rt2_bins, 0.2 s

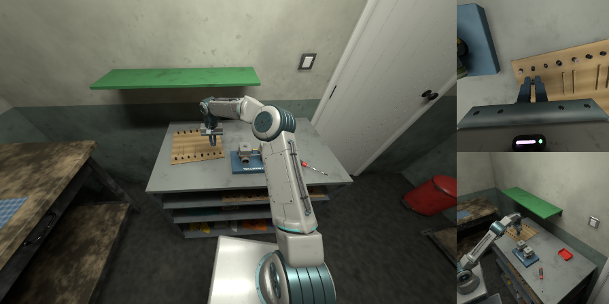R 606 326 100, 0 -1 -100, -18 98 -1, 8. Camera 3 161 672, 69 9 -72, 13 -99 0

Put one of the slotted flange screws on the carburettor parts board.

0 128 128 103 128 128 128 255
